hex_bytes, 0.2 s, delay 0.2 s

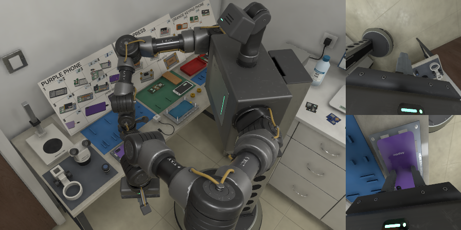R -191 1114 790, 0 100 0, 72 0 -69, 40. L -91 862 392, 0 100 0, -100 0 -4, 0. Base. Camera 1967, 0 75 66, 100 0 0

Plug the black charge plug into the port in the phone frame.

94081E7DC802800AFBD26800800800800800800FFF800800800
